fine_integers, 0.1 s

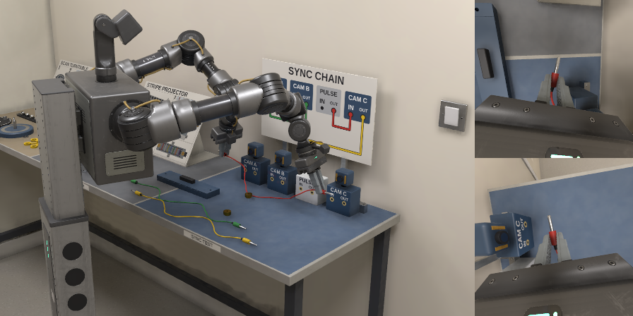R 663 -274 931, 23 -31 -92, -88 -47 -6, 12. L 527 192 931, 5 38 -93, 99 9 9, 12. Base. Camera -423 -1942 1745, 40 85 -34, 90 -43 0
66268,-27351,93102,25133,-15244,5422,1233,52672,19157,93096,-19264,-21440,-4647,1250,0,0,0

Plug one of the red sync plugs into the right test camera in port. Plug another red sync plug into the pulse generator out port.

65780,-27366,95574,26897,-13426,6049,0,53166,15338,95567,-21187,-20450,-5790,0,25,-2,2
